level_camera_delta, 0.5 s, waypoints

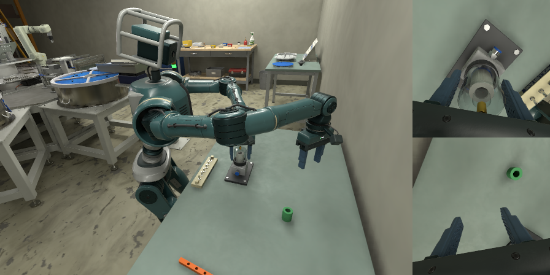R 330 454 609, 0 100 0, -90 0 -43, 62. L 121 555 802, 0 100 1, -100 0 -4, 64. Base. Camera 645, -3 49 87, 100 5 0

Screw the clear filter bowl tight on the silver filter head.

R500500500 L500500500500377499500
